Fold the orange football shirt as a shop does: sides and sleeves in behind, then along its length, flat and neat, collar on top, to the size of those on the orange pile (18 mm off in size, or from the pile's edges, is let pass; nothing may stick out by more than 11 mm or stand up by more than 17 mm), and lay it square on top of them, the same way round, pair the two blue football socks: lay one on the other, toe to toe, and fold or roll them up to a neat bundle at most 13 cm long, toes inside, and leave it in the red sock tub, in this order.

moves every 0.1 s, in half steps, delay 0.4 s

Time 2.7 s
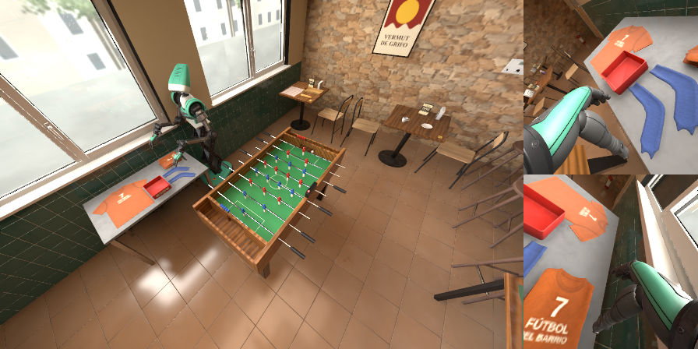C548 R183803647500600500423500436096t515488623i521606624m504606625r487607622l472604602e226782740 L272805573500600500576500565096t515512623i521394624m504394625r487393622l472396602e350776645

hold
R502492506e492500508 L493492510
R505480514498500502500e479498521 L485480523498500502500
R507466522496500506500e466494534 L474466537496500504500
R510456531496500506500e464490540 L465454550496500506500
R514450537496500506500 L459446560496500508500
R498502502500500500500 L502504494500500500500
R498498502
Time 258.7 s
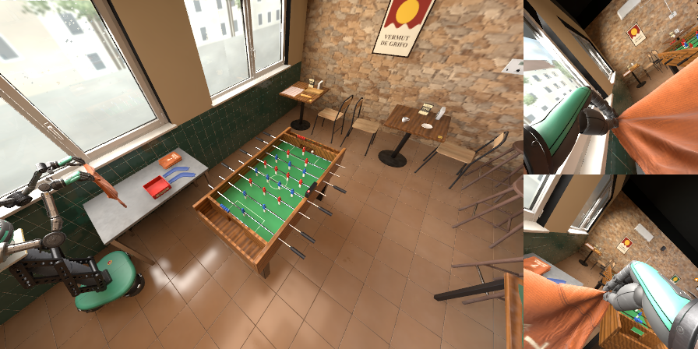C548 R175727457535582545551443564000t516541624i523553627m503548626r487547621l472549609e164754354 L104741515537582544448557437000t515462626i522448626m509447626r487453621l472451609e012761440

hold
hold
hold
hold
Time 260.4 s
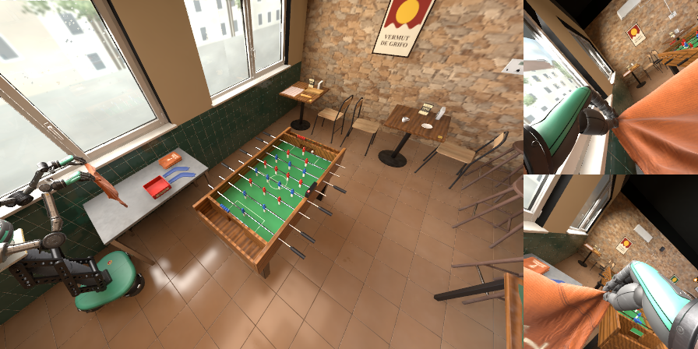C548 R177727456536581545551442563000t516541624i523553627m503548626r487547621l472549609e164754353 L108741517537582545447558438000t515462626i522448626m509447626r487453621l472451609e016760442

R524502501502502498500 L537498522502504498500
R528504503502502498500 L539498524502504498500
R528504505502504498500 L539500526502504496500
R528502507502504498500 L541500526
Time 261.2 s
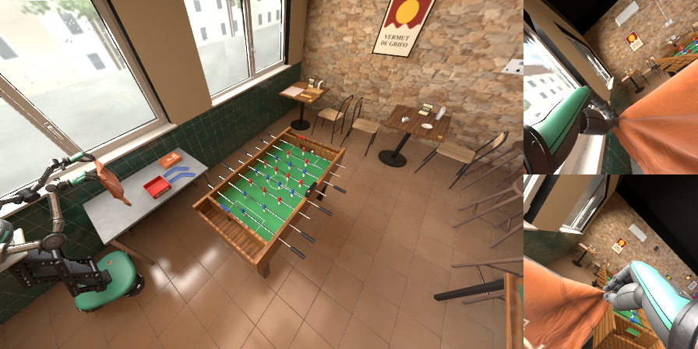C548 R187728457540579545553439559000t516541624i523553627m503548626r487547621l472549609e166754352 L124741527541580544446561441000t515462626i522448626m509447626r487453621l472451609e031757447

R527508517502504498500 L537504526502502498500
R529512520502504498500 L535508526502504498500
R531516520502504498500 L533514524
R531518520500504500500 L531518522502502498500
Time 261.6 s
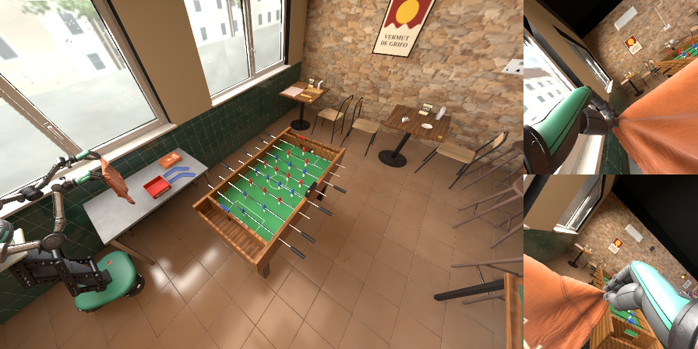C548 R194729461543578546553437557000t516541624i523553627m503548626r487547621l472549609e166753353 L133741532544578545446562444000t515462626i522448626m509447626r487453621l472451609e039753449

R529520520500504500500 L527520521502502498500
R527518519502504498500 L523520521500502498500
R525518519502504498500 L521520517500502500500
R521516517 L519518515500502500500
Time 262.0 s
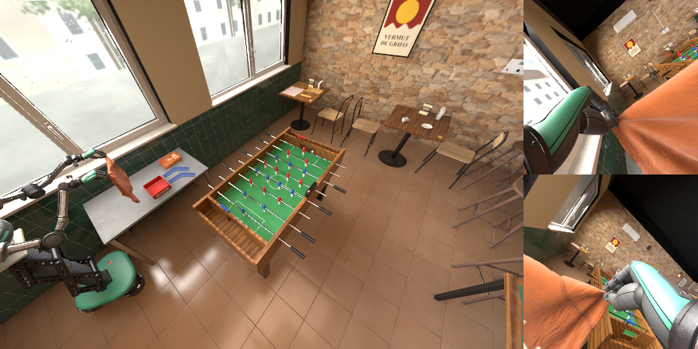C548 R200732465545577545554436555000t516541624i523553627m503548626r487547621l472549609e165752355 L140743537545578544445563446000t515462626i522448626m509447626r487453621l472451609e046749450

R517514515500502500500 L515514513502502498500
R515510511500502500500 L511510511
R508506504 L506508504
R502502500 L500500500500500500500
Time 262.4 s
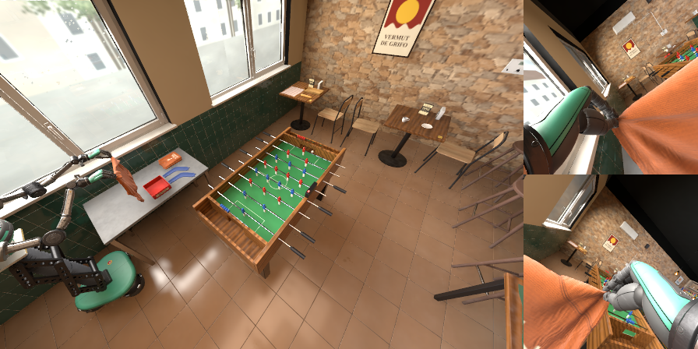C548 R206736469547576544555436553000t516541624i523553627m503548626r487547621l472549609e164751357 L146748542546577544444564447000t515462626i522448626m509447626r487453621l472451609e051745450

L498498500
hold
hold
R500498500
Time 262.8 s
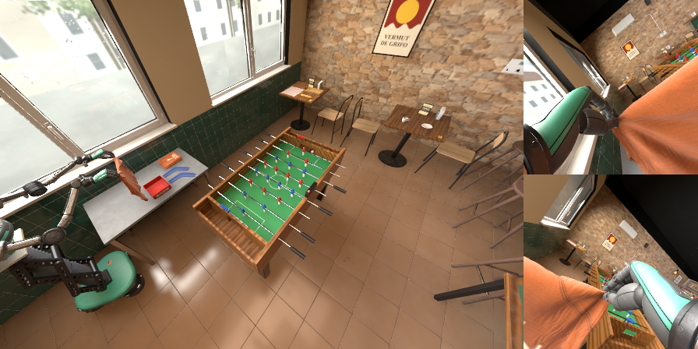C548 R209738471547577544556436552000t516541624i523553627m503548626r487547621l472549609e163750358 L148750543547577544444564448000t515462626i522448626m509447626r487453621l472451609e053744450

hold
hold
hold
hold
